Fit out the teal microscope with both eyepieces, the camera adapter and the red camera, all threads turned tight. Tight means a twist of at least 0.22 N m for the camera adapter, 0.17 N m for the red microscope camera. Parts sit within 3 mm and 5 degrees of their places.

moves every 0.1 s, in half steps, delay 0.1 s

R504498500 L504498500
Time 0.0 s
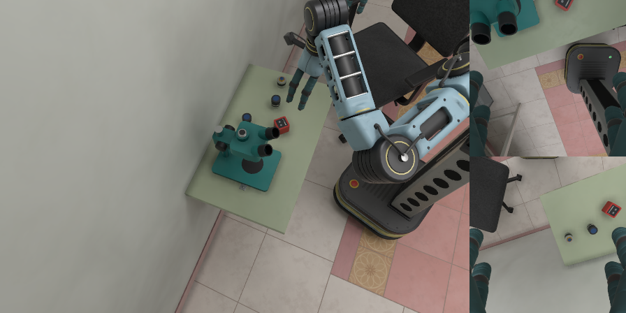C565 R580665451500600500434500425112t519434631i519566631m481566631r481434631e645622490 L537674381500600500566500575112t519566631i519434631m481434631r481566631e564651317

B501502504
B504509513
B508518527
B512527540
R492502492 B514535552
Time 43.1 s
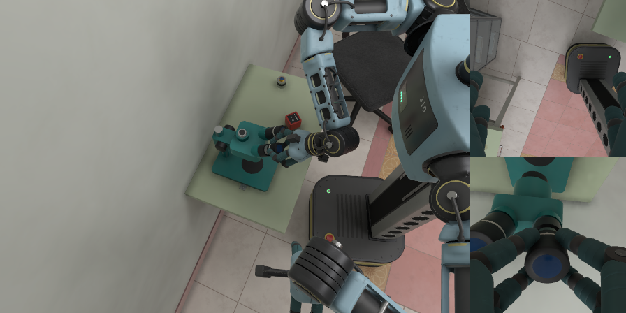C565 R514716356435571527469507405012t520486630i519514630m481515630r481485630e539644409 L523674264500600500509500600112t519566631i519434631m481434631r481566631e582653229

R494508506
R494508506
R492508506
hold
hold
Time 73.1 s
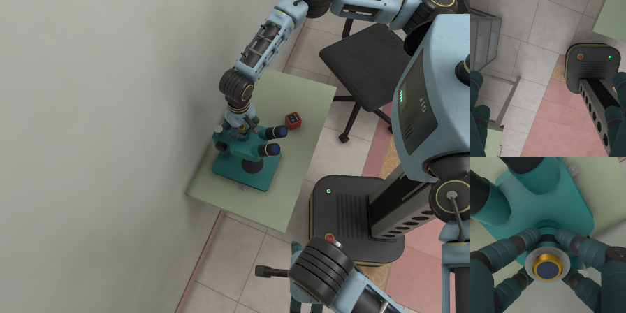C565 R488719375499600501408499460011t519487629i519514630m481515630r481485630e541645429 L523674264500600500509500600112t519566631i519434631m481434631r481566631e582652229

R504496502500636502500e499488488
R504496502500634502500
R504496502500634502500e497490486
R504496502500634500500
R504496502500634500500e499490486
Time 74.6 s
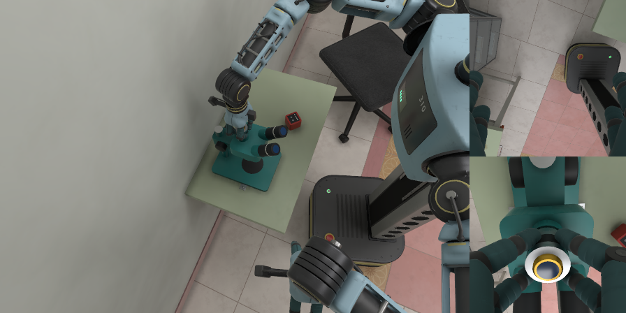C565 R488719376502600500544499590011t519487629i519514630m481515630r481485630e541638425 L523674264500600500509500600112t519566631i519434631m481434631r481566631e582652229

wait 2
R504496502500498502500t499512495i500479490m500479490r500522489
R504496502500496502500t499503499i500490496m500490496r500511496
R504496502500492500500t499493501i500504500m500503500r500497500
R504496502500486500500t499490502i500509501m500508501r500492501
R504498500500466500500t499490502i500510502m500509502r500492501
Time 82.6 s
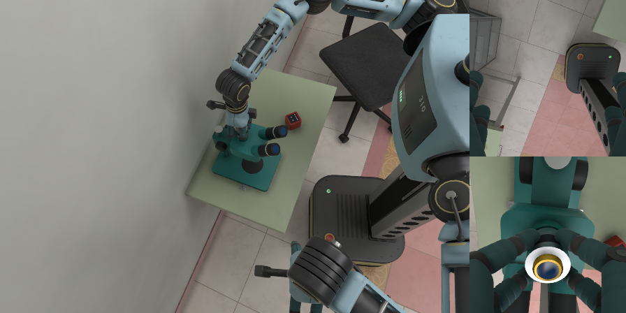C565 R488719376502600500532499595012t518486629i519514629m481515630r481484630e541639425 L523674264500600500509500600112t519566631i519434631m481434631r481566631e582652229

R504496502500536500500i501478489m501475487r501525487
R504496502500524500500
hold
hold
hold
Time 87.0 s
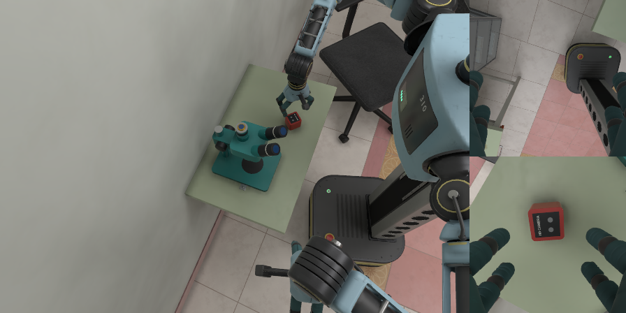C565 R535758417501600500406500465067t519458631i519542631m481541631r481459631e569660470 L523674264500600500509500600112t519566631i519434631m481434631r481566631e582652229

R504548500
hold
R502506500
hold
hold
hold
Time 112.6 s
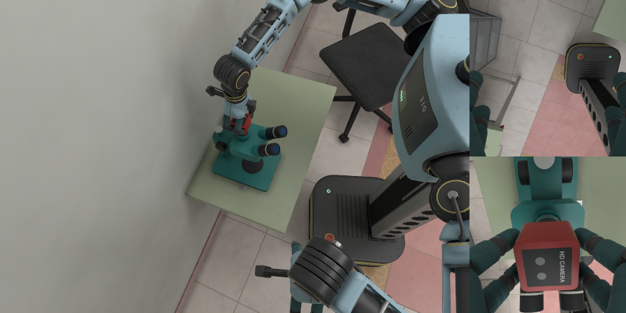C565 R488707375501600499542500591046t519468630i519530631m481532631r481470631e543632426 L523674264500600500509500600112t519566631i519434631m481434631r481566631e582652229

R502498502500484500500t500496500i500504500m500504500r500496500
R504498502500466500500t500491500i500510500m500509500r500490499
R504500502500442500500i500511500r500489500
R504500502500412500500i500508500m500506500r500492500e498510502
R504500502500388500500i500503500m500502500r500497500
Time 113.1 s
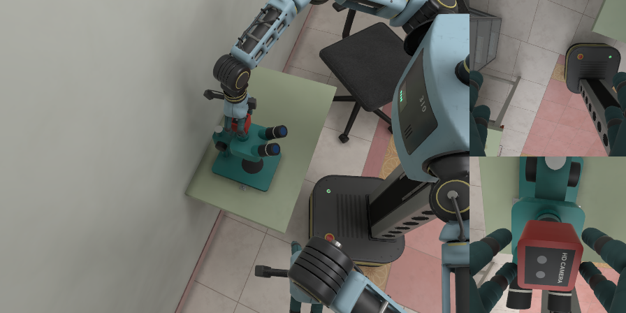C565 R488707375501600500514500599065t519459630i519541631m481541631r481460631e542634426 L523674264500600500509500600112t519566631i519434631m481434631r481566631e582652229

R502498502500374500500t500500501
R502498502500368500500e496516502
R502500502498366500500
R502500502498366500500
R504500502500366500500e498514504
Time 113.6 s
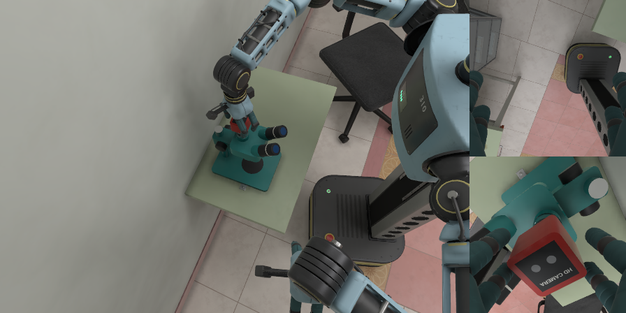C565 R488707375501600501429500571066t519459631i519541631m481541631r481459631e542637428 L523674264500600500509500600112t519566631i519434631m481434631r481566631e582652229

R504500502500364500500
R504498502500364500500
R502498502500364500500e498510502
R502498502500366500500
R502500502500366500500
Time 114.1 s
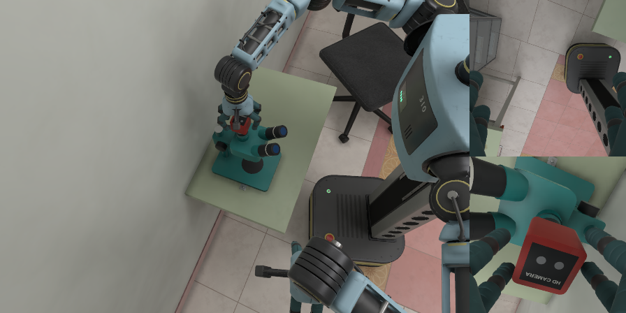C565 R488707375500600501404500473066t519459631i519541631m481541631r481459631e542639429 L523674264500600500509500600112t519566631i519434631m481434631r481566631e582652229

R504500502500366500500
R504498502500364500500e498508502
R504500502500364500500
R502498502500364498500
R502500502500366498500
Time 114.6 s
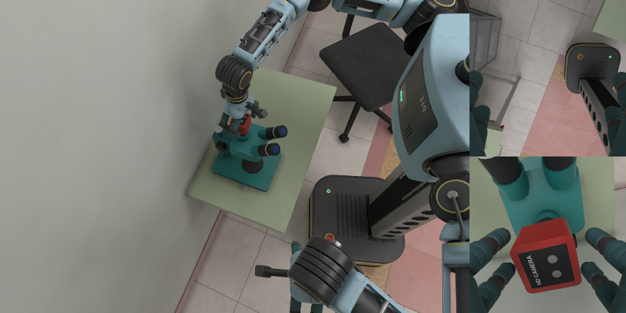C565 R488707375499600500468500405066t519459631i519541631m481541631r481459631e542641430 L523674264500600500509500600112t519566631i519434631m481434631r481566631e582652229

R502498502500366500500e498510500
R504500502500366500500
R504498502500364500500
R504498502500364500500e498510500
R502498502500364500500
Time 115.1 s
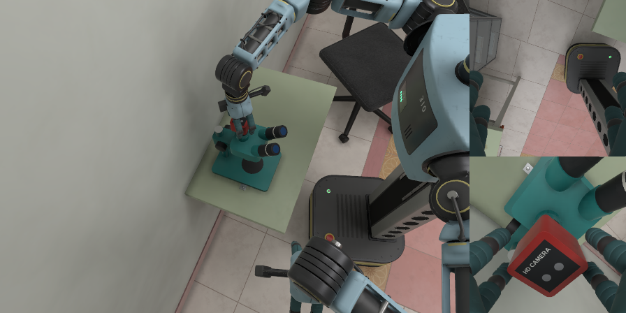C565 R488707376499600500560500420066t519459631i519541631m481541631r481459631e541644431 L523674264500600500509500600112t519566631i519434631m481434631r481566631e582652229

R502500502500366500500
R502500502500366500500e498510498
R502500502500366500500
R502498502500368500500
R504498502500386500500e498502496
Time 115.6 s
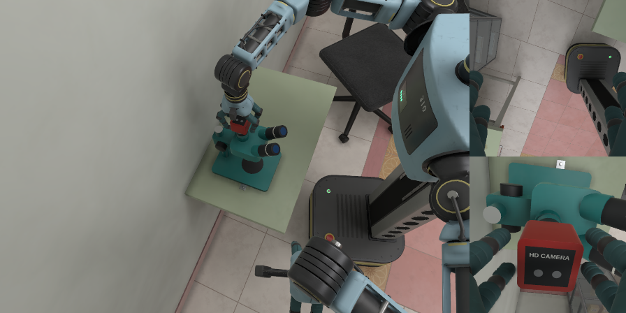C565 R488707376500600499600500493066t519459631i519541631m481541631r481459631e541645431 L523674264500600500509500600112t519566631i519434631m481434631r481566631e582652229

R504500500500408500500
R504500502500444500500
R504500502498472500500
R502498502
hold
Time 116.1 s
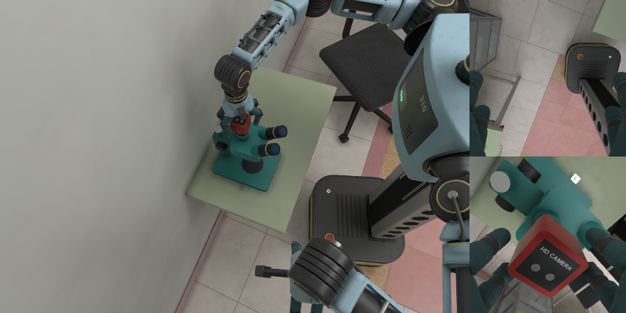C565 R488707376501600499594500534066t519459631i519541631m481541631r481459631e541646431 L523674264500600500509500600112t519566631i519434631m481434631r481566631e582652229

hold
hold
R504500502t500511500i500488500m500488500r500512500
R504500502500502500500
R504500502500504500500t500512500i500488500m500488500r500512500
R504500502500506500500t500504500i500496500m500496500r500504500
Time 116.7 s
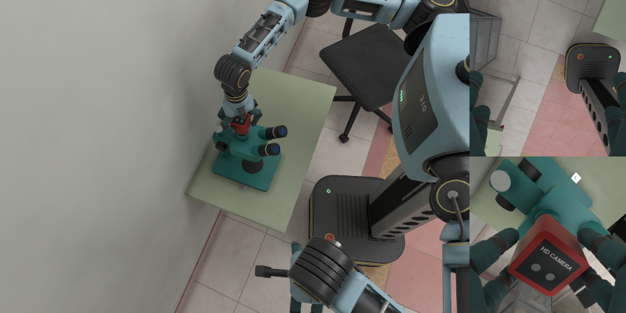C565 R488707375501600499594500533045t519470631i519531631m481531631r481469631e541646431 L523674264500600500509500600112t519566631i519434631m481434631r481566631e582652229

R504498502500510502500t500507498i500490498m500490498r500510498
R502498502500516502500t500505500i500496500m500495500r500504500
R502498502500532500500i500499500m500495500r500501500
R502498502500554500500t500507499i500488498m500490498r500511498
R504500502500584500500t500515495i500475492m500478492r500524492e500492496
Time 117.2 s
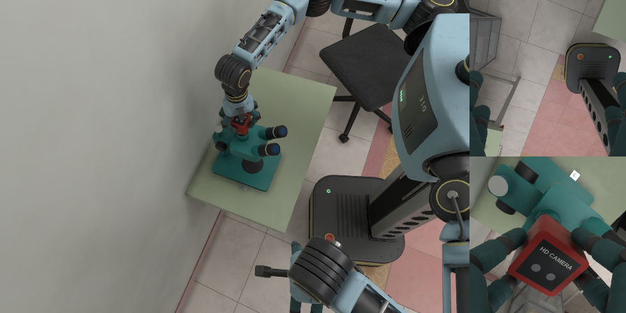C565 R488707375500600499599500512036t519475631i519527631m481524631r481474631e541646431 L523674264500600500509500600112t519566631i519434631m481434631r481566631e582652229

R504500502500610500500t500521492i500467487m500470487r500532487
R504498502500626500500t500519493i500470488m500472488r500529488
R504498502500634500500t499517494i500472489m500475490r500527489
R504498502500636500500t499516494i500474490m500476490r500525490e500494496
R504498502500636500500t499515494i500475490m500477491
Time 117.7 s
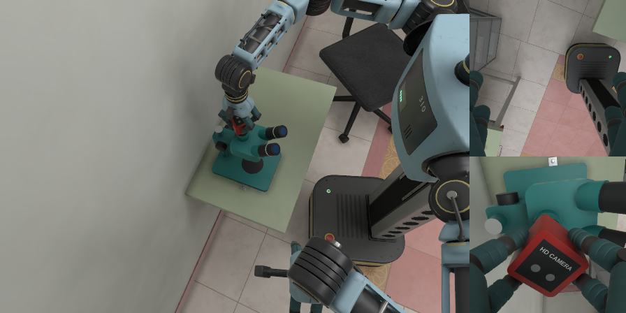C565 R488707375499600499571500430033t519476630i519525631m481523630r481476630e541644431 L523674264500600500509500600112t519566631i519434631m481434631r481566631e582652229

R504498502500636500500t499515495i500475491r500524491e500490494
R504498502500636500500i500474490r500525490
R504498502500636500500t499518494i500471488m500474489r500528488e498488490
R504498502500636500500m500473488r500529487
R504498502500636500500
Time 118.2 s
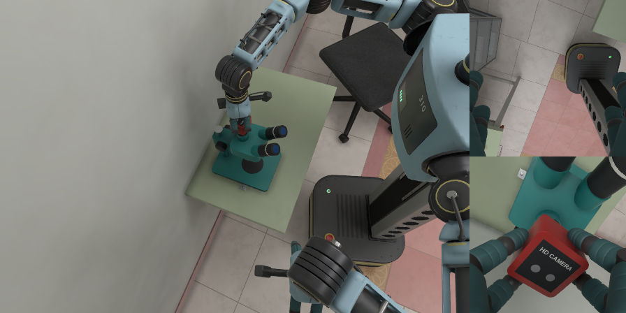C565 R488707375499600500492500400033t519476630i519525630m481523630r481476630e542642431 L523674264500600500509500600112t519566631i519434631m481434631r481566631e583652229

R504498502500636500500r500529488e498492490
R504498500500636500500
R504498500500636500500e501484488
R504498500500636500500
R504498500500636500500
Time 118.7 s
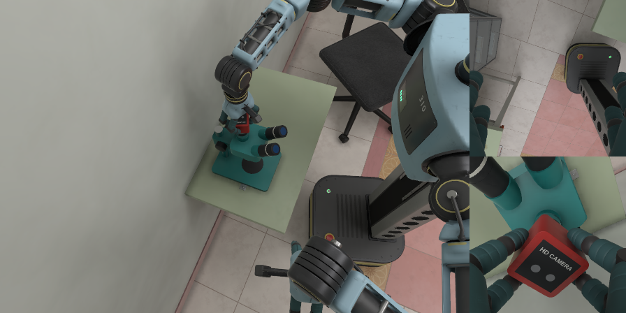C565 R488707376500600501413500450033t519476630i519525630m481523630r481476630e542640429 L523674264500600500509500600112t519566631i519434631m481434631r481566631e582652229

R504498500500636500500
R504498500500636500500e500488490
R504498500500636500500
R504498500500636500500
R504498500500628500500
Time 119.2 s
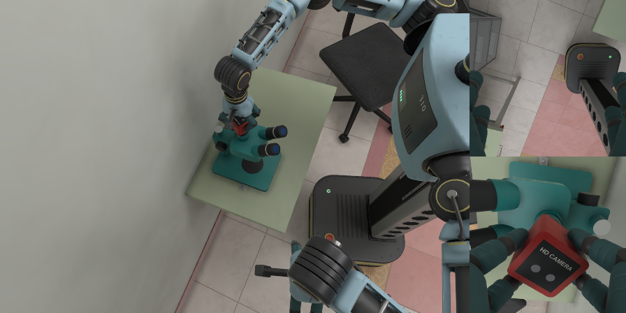C565 R488707376501600501415500552033t519476630i519525630m481523630r481476630e542637428 L523674264500600500509500600112t519566631i519434631m481434631r481566631e582652229

R504498500500616500500e500490492
R502498500500596500500
R502498500500578500500
R502498500500560500500
R502498500500544502500
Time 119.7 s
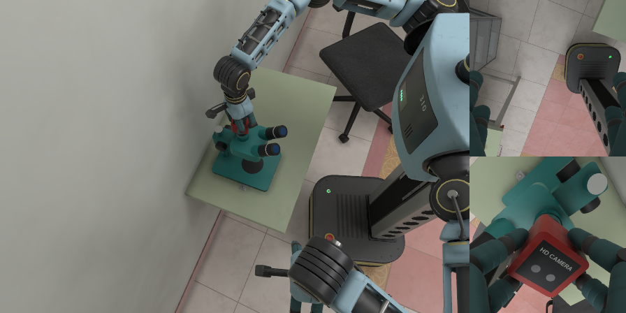C565 R488707376501600501460500592033t519476630i519525630m481523630r481476630e542636427 L523674264500600500509500600112t519566631i519434631m481434631r481566631e583651229

R502498500500528502500
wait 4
Rt500509497i500485495m500486495r500515495
R502496502t501500500i500501500m500500501r500501500
Rt500498500i500502500m500502500r500498500
R502496502t500496500i500503500m500503500r500496500
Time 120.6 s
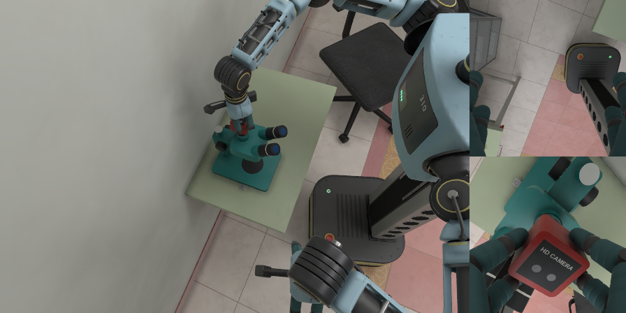C565 R489707375501600501468500595036t520475630i519528631m481525631r481475631e542635427 L523674264500600500509500600112t519566631i519434631m481434631r481566631e583651228

Rt499489500i500509500m500510500r500489500
Rt499476500i500524500m500525500r500475500
Rt499480501i500524500r500475500
Rt500488500i500514500m500515500r500485500
Rt500497500i500503500m500505500r500496500
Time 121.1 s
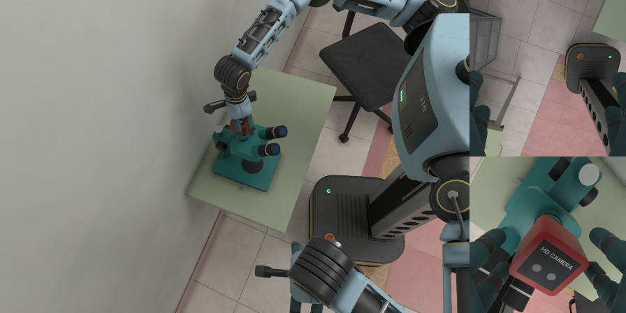C565 R488707375501600500469500595081t518452631i519550631m481548631r481451631e542635427 L523674264500600500509500600112t519566631i519434631m481434631r481566631e583651229

hold
Ri500498500m500499500
Rr500501500
R504498502
R504496502
R502486502
R502470502
R504446502e506476496
R506420502e512464497
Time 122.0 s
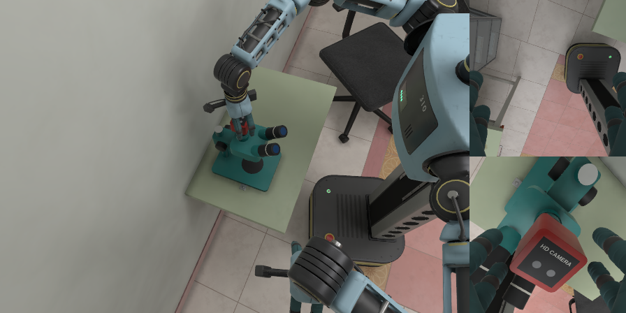C565 R488704375501600500469500595080t518452631i519548631m481548631r481452631e543634428 L523674264500600500509500600112t519566631i519434631m481434631r481566631e583651229

R520406507e518456507
R541404514e527452527
R563416523e532452543
R577430527e538454554
R577446527e536464550
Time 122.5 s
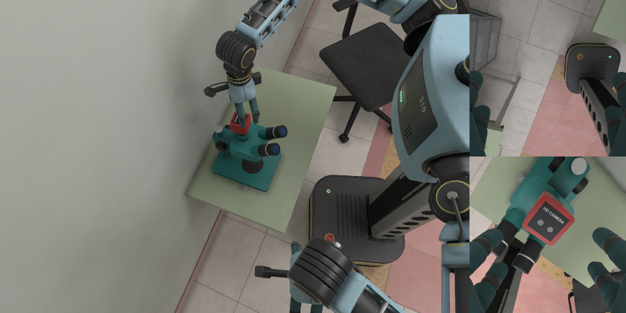C565 R496685378500600500469500595080t518452631i519548631m481548631r481452631e549623434 L523674264500600500509500600112t519566631i519434631m481434631r481566631e582652229

R565460523e530474539
R545474516
R526486509
R512494505
hold
